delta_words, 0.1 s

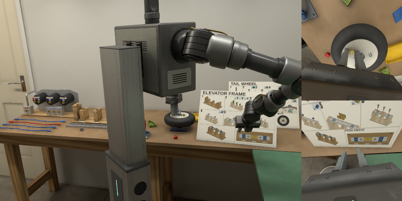R 452 528 1258, 8 71 70, 99 0 -11, 30. L 126 534 1590, 0 100 0, 71 0 71, 20. Base. Camera 1444, -1 27 96, 100 5 0

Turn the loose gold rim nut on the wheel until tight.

R right 0 L right 1 away 1 ccw 31 open 1 B500500500
